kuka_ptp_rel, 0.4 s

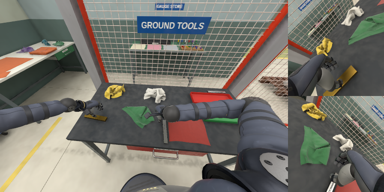R joints 63 57 -90 133 26 -83 91, 434 -198 937, 0 0 -100, 99 -16 0, 30, tips 15 24 124, 21 69 125, 4 69 125, -13 70 122, -28 72 109. L joints 91 44 -121 89 83 -23 12, 598 193 911, 1 0 -100, -78 63 0, 40, tips 15 -20 124, 21 -75 126, 4 -74 125, -12 -75 122, -28 -77 109. Torso joints 765. Base. Head -15 45. Camera 129 -20 1479, 68 -18 -71, -26 -97 0

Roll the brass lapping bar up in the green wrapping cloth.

R: PTP_REL {A1 -0.94, A2 -10.24, A3 -0.93, A4 -4.16, A5 -1.72, A6 -5.62, A7 4.00}
L: PTP_REL {A1 -1.10, A2 -7.66, A3 3.04, A4 -2.42, A5 7.76, A6 -2.19, A7 -10.70}
